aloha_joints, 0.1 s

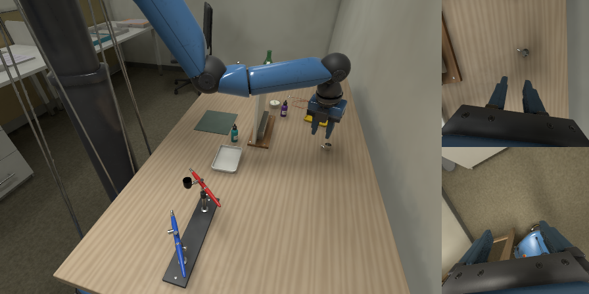R joints 21 22 91 3 -106 -158, 552 -382 981, 12 1 -99, -66 -74 -9, 94. L joints 73 22 77 -9 -91 -124, 200 728 916, -11 19 -98, 77 64 4, 33. Torso joints 774. Base. Camera 724 269 1353, -76 18 -62, 24 97 -2
[1.275, 0.392, 1.349, -0.160, -1.589, -2.161, 0.35, 0.360, 0.377, 1.590, 0.050, -1.855, -2.750, 1.00, 0.774, 0.000, 0.000, 0.000]

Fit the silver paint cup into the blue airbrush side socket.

[1.316, 0.491, 1.125, -0.188, -1.443, -2.271, 0.35, 0.360, 0.378, 1.588, 0.050, -1.854, -2.751, 1.00, 0.774, 0.000, 0.000, 0.000]
